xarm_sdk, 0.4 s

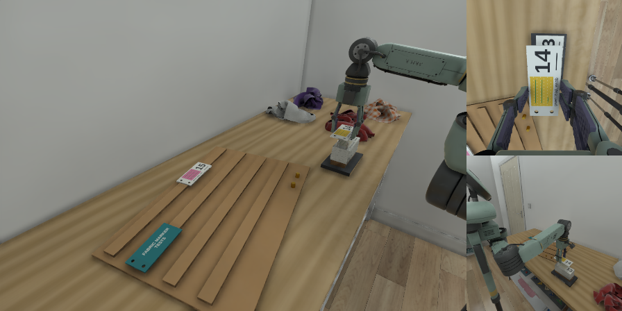R 549 -320 142, 0 1 -100, -100 -10 0, 55. Base. Camera 296 501 479, 59 -64 -49, -73 -68 0
arm.set_servo_cartesian([548.9, -320.2, 142.4, -179.8, 0.6, -84.5])
arm.set_gripper_position(390)
base.move(0.0, 0.0, 0.0)

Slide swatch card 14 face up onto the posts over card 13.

arm.set_servo_cartesian([541.9, -353.2, 135.6, -179.9, 0.0, -85.4])
arm.set_gripper_position(329)
